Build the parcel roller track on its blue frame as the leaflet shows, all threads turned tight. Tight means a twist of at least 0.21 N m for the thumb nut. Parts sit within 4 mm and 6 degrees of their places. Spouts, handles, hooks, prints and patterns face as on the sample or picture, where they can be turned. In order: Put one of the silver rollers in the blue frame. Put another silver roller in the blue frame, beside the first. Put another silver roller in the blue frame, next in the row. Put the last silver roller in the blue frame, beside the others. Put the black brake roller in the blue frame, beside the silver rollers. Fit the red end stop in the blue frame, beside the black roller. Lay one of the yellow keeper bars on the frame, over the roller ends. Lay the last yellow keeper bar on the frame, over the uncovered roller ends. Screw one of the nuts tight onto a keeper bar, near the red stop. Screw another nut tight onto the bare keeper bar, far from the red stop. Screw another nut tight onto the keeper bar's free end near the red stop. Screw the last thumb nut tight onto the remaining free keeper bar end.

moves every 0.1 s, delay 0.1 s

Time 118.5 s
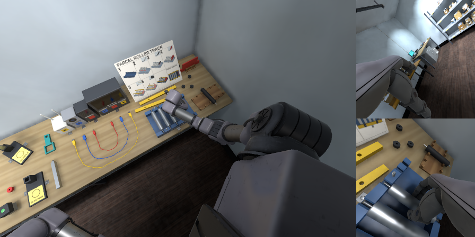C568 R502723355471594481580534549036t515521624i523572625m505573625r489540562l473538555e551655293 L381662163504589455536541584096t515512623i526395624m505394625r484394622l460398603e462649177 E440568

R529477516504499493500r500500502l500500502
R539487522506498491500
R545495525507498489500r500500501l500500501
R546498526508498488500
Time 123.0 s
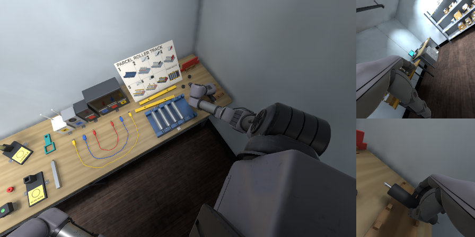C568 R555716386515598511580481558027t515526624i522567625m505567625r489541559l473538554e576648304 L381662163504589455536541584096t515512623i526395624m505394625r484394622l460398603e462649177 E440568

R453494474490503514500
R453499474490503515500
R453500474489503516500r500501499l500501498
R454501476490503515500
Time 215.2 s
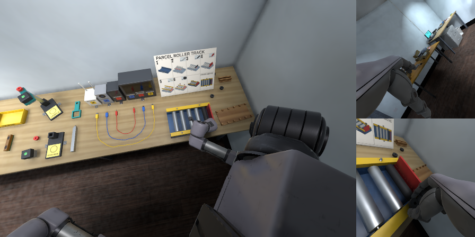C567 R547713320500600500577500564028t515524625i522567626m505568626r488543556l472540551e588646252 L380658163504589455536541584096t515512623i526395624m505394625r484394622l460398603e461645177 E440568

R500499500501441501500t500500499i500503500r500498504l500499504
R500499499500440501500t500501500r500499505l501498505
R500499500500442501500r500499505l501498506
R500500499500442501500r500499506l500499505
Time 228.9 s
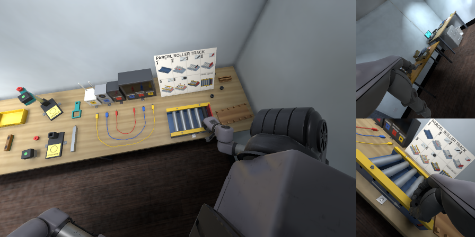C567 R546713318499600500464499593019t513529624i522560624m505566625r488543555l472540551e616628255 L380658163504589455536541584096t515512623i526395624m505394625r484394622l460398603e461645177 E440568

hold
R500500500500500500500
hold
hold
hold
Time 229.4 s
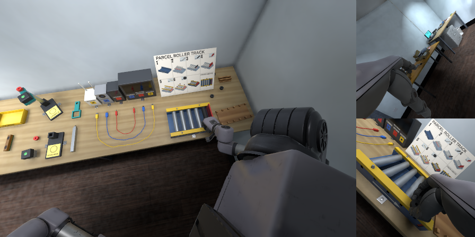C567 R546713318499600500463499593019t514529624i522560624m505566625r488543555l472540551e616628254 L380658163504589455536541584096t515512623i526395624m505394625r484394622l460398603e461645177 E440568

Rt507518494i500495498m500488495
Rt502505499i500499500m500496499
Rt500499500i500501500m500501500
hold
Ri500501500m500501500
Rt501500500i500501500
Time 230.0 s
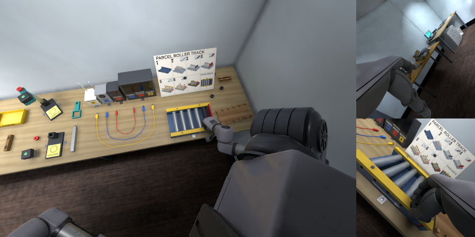C567 R546713318499600500464499593023t513527624i522562624m505568626r488543555l472540551e616628254 L380658163504589455536541584096t515512623i526395624m505394625r484394622l460398603e461645177 E440568

Rt500497500i500504500m500503500
Rt501495500i501508500m500505499r500499503l500499503
Rt501496500m500504499r500497506l500499504
Rt501499500i500504501m500501500r500498508l500499504
R500497501i500502501l500499505
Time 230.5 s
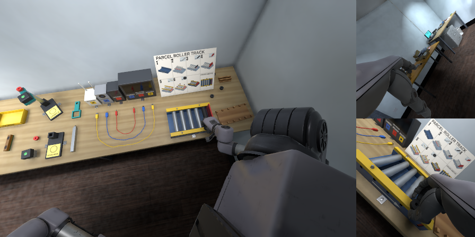C567 R546713318499600500464499593034t514522624i523570625m505572625r489540560l473539554e616628254 L380658163504589455536541584096t515512623i526395624m505394625r484394622l460398603e461645177 E440568

R501488501500502499500m500499500r500500504
R503479504500503499500m500499500l500499503
R507475517500505499500r500500502
R510477533500506499500
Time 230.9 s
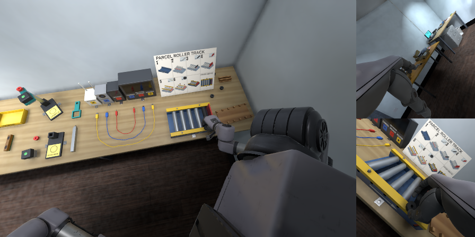C567 R547707320499600500467500594033t515523624i523571625m505571625r489540565l473538559e618626255 L380658163504589455536541584096t515512623i526395624m505394625r484394622l460398603e461645177 E440568

R513483547500506500500l500500501
R515493552500505500500
R516498555
R516499556501503499500
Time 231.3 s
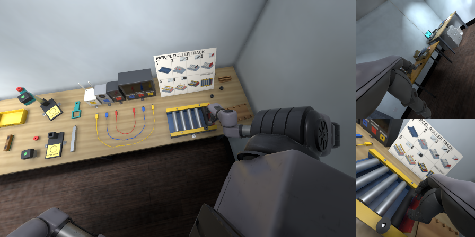C567 R553701339500600499474500597033t515523624i523571625m505571625r489540566l473538560e625617281 L380658163504589455536541584096t515512623i526395624m505394625r484394622l460398603e460645177 E440568

R517499555501503499500
R516500554500503500500
R517500555500503500500
R516501553501503499500
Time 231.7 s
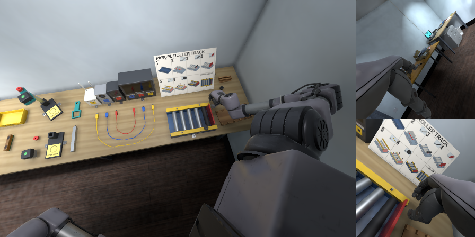C567 R559701362500600499478501598033t515523624i523571625m505571625r489540566l473538560e623603308 L380658163504589455536541584096t515512623i526395624m505394625r484394622l460398603e460645177 E440568

R516506552501503499500
R515514550501503500500
R513528540
R508538526500501500500
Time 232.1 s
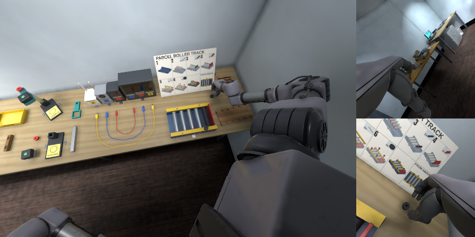C567 R566705384500600500482500598033t515523624i523571625m505571625r489540566l473538560e618604316 L380658163504589455536541584096t515512623i526395624m505394625r484394622l460398603e461645177 E440568

R502536511
R500526504
R500515500
R500508499
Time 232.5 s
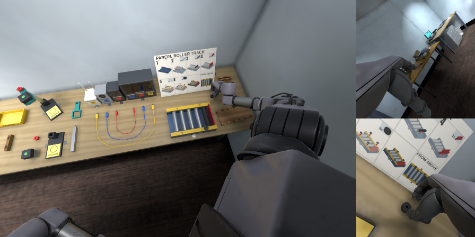C567 R568718389500600499483501599033t515523624i523571625m505571625r489540566l473538560e609622309 L380658163504589455536541584096t515512623i526395624m505394625r484394622l460398603e461645177 E440568

hold
hold
hold
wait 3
R500502500t500499500i500501500m500501500
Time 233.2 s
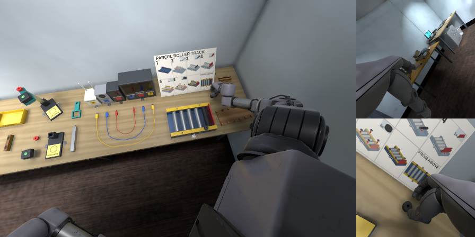C567 R568719389500600500483500599033t515523624i523571625m505571625r489540566l473538560e608624308 L380658163504589455536541584096t515512623i526395624m505394625r484394622l460398603e461645177 E440568

R499509500t500497500i500503500m500502500
R498517501m500502500
R498521500
R499520500
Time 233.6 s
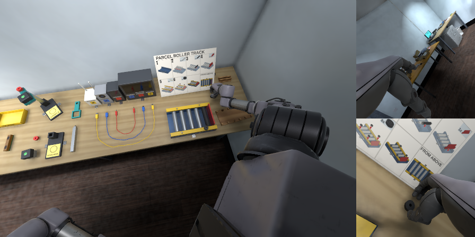C567 R567724389500600500483500599038t515520624i523573626m505573625r489540566l473538560e605628306 L380658163504589455536541584096t515512623i526395624m505394625r484394622l460398603e461645177 E440568

R500512500
R500504500
hold
hold
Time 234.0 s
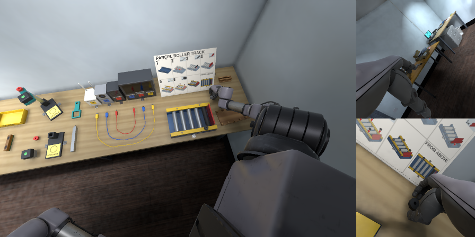C567 R567728389500600500483500599038t515520624i523574626m505573625r489540566l473538560e600632305 L380658163504589455536541584096t515512623i526395624m505394625r484394622l460398603e461645177 E440568

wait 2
Rt500503500i500496500m500497500
Rt500505500i499494500m500495500
Rm500495500
Rt500504500i499494500m500495500
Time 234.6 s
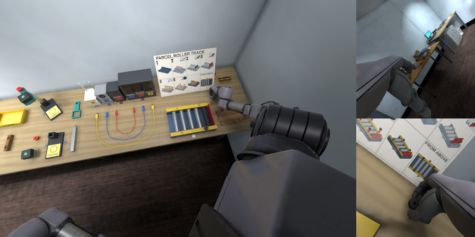C567 R567728389500600500483500599031t515524624i522569626m505569625r489540566l473538560e600632305 L380658163504589455536541584096t515512623i526395624m505394625r484394622l460398603e461645177 E440568

Rt500503500i499494500m500495500
Rt500503500i499494500m500495500
Rt500499500i500499499m500495500
Rt501503499i500497499m500499499
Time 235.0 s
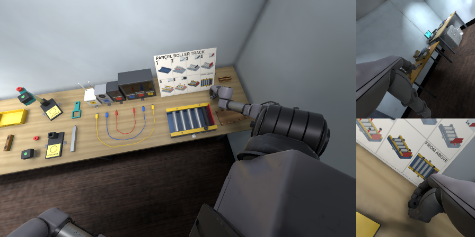C567 R567728389500600500483500599024t514525624i522564626m505564626r489540566l473538560e600632305 L380658163504589455536541584096t515512623i526395624m505394625r484394622l460398603e461645177 E440568

Rt501510498i500495498m500498498r500500498l500500498
Rt501514497i499494499m500497498r500500497
R500494500m500496498r500500497l500500497
R500484500500499500500i499493498m500495498r500500497
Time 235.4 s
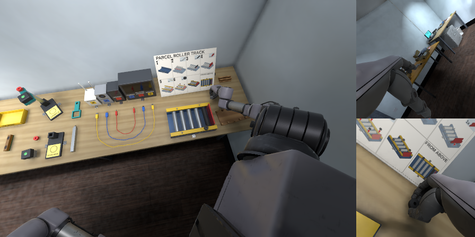C567 R567728389500600500483500599022t515527624i522564626m505564625r489540564l473538558e600632305 L380658163504589455536541584096t515512623i526395624m505394625r484394622l460398603e461645177 E440568

R500469501500494500500t501512497i499492498m500494498r500500497l500500498
R500456501500487500500r500500497l500500498
R495449499500483500500t502513497m500494498r500500497l500500498
R487452495500482500500t502514497r500501497l500500498
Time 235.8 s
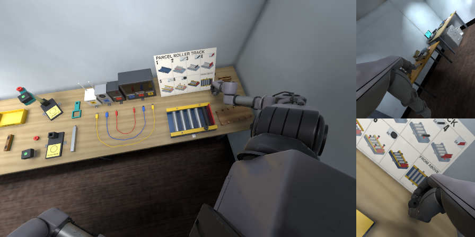C567 R567713389501600500471500596022t514527624i522563626m505564625r489540560l473538555e610621310 L380658163504589455536541584096t515512623i526395624m505394625r484394622l460398603e461645177 E440568

R476459488500482500500l500501498
R463475481499484501500r500501498l500501498
R452488476498484501500
R447497473499482500500
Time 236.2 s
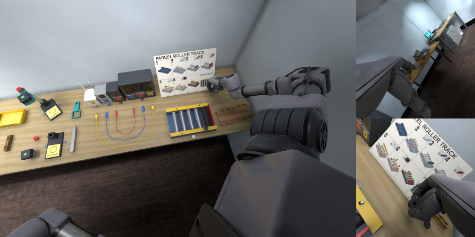C567 R555699383501600500449500586022t515527624i522563626m505564625r488542557l473539552e616599322 L380658163504589455536541584096t515512623i526395624m505394625r484394622l460398603e460645177 E440568

R447499473500478500500r500501499l500501499
R448500475499472500500
R452500477499467500500
R454500479500464500500
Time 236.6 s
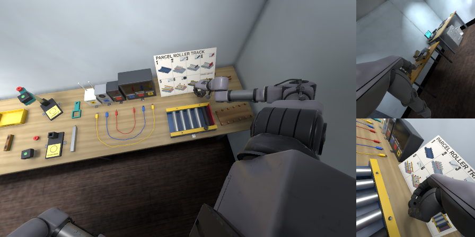C567 R534699373501600499423501564022t515527624i522563626m505564625r488543556l472539551e613610317 L380658163504589455536541584096t515512623i526395624m505394625r484394622l460398603e461645177 E440568

R458501479500462500500
R460500480500459500500
R461500481499457500500
R463501482499455500500
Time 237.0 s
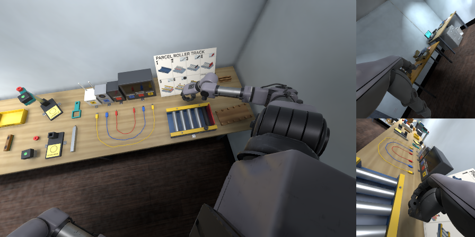C567 R516699364501600500401501514022t515527624i522563626m505564625r488543556l472540551e603620318 L380658163504589455536541584096t515512623i526395624m505394625r484394622l460398603e461645177 E440568

R462503481499453500500
R469506485500460500500
R479510490499472500500
R490511494499484500500
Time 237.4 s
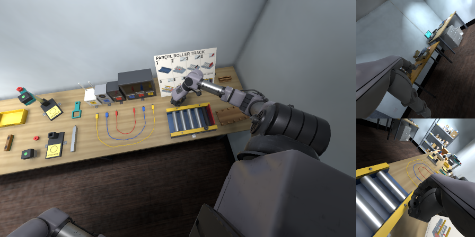C567 R502701357500600500411500455022t515527624i522563626m505564625r488543556l472540551e583632318 L380658163504589455536541584096t515512623i526395624m505394625r484394622l460398603e461645177 E440568

R496508498500493499500
hold
R500501500
R501500500500500500500
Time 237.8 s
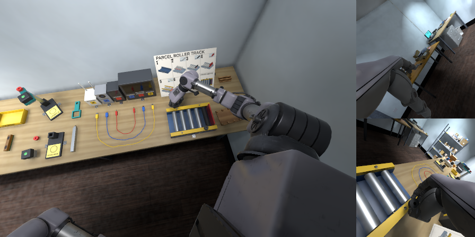C567 R499704356500600500416500446022t515527624i522563626m505564625r488543556l472540551e574636317 L380658163504589455536541584096t515512623i526395624m505394625r484394622l460398603e461645177 E440568

hold
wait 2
R501507499
R502514498
R501518498t500514496l500501499
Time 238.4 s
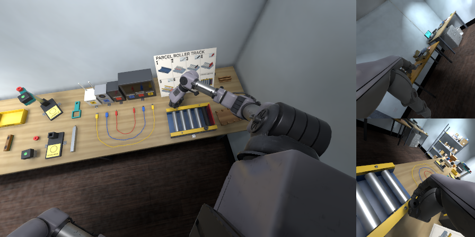C567 R500704356500600500416500446022t515527624i522563626m505564625r488543556l472540551e574637317 L380658163504589455536541584096t515512623i526395624m505394625r484394622l460398603e461645177 E440568

R500516499
R499512500
R500509500
hold
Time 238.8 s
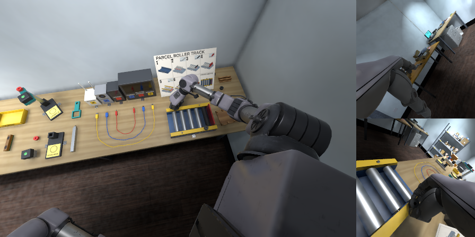C567 R500711355500600500416500446022t514527624i522563626m505564625r488543556l472540550e571639315 L380658163504589455536541584096t515512623i526395624m505394625r484394622l460398603e461645177 E440568

hold
hold
R500501500500502500500t502513497
R500501501500505500500
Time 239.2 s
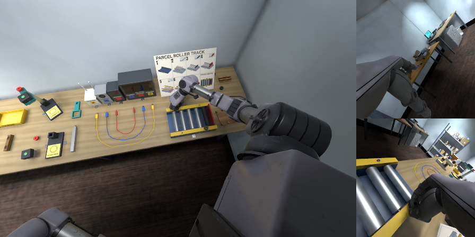C567 R500712355500600500416500447022t514527624i522563626m505564625r488543556l472540550e571639315 L380658163504589455536541584096t515512623i526395624m505394625r484394622l460398603e461645177 E440568

R500501501500509500500t502512497m500495499
R500501501500513500500
R500501500500521500500
R500501501501532499500t502511497i500493498
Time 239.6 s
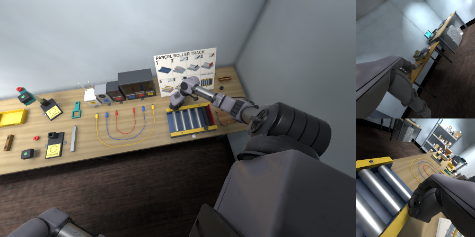C567 R500712355500600500409500460022t514527624i522563626m505564625r488543556l472540550e574639314 L380658163504589455536541584096t515512623i526395624m505394625r484394622l460398603e461645177 E440568

R500502501501544499500
R500502501501551500500
R501502501501554500500
R501502500501556500500
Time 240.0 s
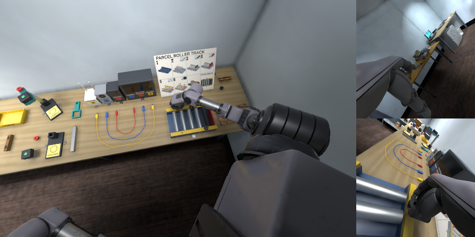C567 R500712356501600500402501522022t515526624i522563626m505563625r488543556l472540550e582642304 L380658163504589455536541584096t515512623i526395624m505394625r484394622l460398603e461645177 E440568

R501501500501556500500
R501502500501558500500
R501502500501560499500
R501502500501560499500
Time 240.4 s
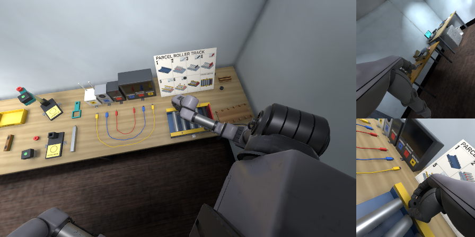C567 R500712356500600499448501585022t515526624i522563626m505564625r488543556l472540550e577650286 L380658163504589455536541584096t515512623i526395624m505394625r484394622l460398603e461645177 E440568

R501502500501559499500
R501501500501558499500
R501501500501559499500
R501501499500560499500
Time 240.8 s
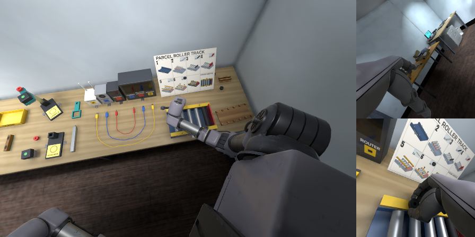C567 R500712356499600500528501596022t515526624i522563626m505563625r488543556l472540550e558653279 L380658163504589455536541584096t515512623i526395624m505394625r484394622l460398603e461645177 E440568

R501501499500560499500
R501501499500558499500
R500501499500554499500
R500501499500548499500
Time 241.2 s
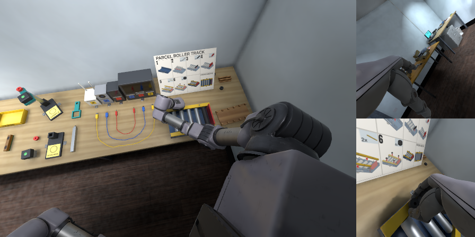C567 R500712356499600500590500544022t514526624i522563626m505564625r488543556l472540550e537650287 L380658163504589455536541584096t515512623i526395624m505394625r484394622l460398603e461645177 E440568

R500500499499532499500
R500500499499513499500
hold
hold
